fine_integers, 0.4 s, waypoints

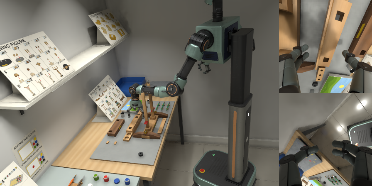R 343 -346 180, 28 -6 -96, -91 31 -28, 31, tips 0 -25 130, 12 23 131, -12 24 131. L 521 427 84, 11 4 -99, 84 54 12, 90, tips 0 54 146, 12 -53 147, -12 -52 147. Base. Camera -579 1493 992, 63 -65 -42, -76 -63 -15
34321,-34641,17995,-17115,23773,-3131,3145,0,-2516,12974,1152,2322,13098,-1151,2357,13078,52145,42664,8446,14714,26841,1379,8952,0,5410,14573,1151,-5255,14658,-1152,-5250,14687,0,0,0

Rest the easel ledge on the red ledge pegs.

34307,-34634,17996,-17118,23775,-3134,3166,0,-2590,12982,1152,2333,13090,-1151,2367,13070,52510,42944,8857,15459,26226,1888,7829,0,4710,14574,1152,-4755,14658,-1151,-4850,14687,-6,0,-4
